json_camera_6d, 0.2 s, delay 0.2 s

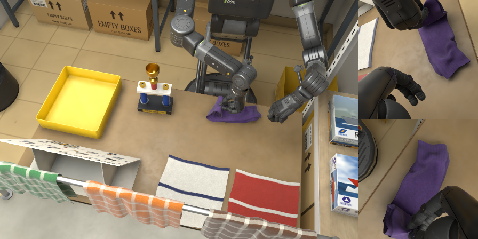R 188 -62 1349, -65 25 72, 71 53 46, 0, tips 14 40 125, 24 51 126, 5 51 125, -10 43 56, -22 42 51. L 414 -14 1304, 20 50 85, 96 -27 -7, 32, tips 15 -23 124, 23 -70 126, 6 -70 125, -10 -41 66, -21 -39 60. Base. Camera 1173, 1 -54 -84
{"right": {"position": [0.188, -0.062, 1.349], "rotation": [0.268, -0.809, 0.523, 0.709, 0.533, 0.461], "gripper": 0.000, "thumb": [0.014, 0.040, 0.125], "index": [0.024, 0.051, 0.126], "middle": [0.005, 0.051, 0.125], "ring": [-0.010, 0.043, 0.056], "little": [-0.022, 0.042, 0.051]}, "left": {"position": [0.414, -0.014, 1.304], "rotation": [-0.195, -0.826, 0.529, 0.961, -0.270, -0.067], "gripper": 0.032, "thumb": [0.015, -0.023, 0.124], "index": [0.023, -0.070, 0.126], "middle": [0.006, -0.070, 0.125], "ring": [-0.010, -0.041, 0.066], "little": [-0.021, -0.039, 0.060]}, "base": [0.000, 0.000, 0.000]}

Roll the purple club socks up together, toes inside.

{"right": {"position": [0.215, -0.049, 1.358], "rotation": [0.109, -0.836, 0.538, 0.682, 0.457, 0.572], "gripper": 0.000, "thumb": [0.019, 0.075, 0.107], "index": [0.019, 0.034, 0.117], "middle": [0.005, 0.038, 0.117], "ring": [-0.010, 0.043, 0.056], "little": [-0.022, 0.041, 0.051]}, "left": {"position": [0.414, -0.014, 1.304], "rotation": [-0.195, -0.826, 0.529, 0.960, -0.270, -0.067], "gripper": 0.032, "thumb": [0.015, -0.023, 0.124], "index": [0.023, -0.070, 0.126], "middle": [0.006, -0.070, 0.125], "ring": [-0.010, -0.041, 0.065], "little": [-0.021, -0.039, 0.060]}, "base": [0.000, 0.000, 0.000]}
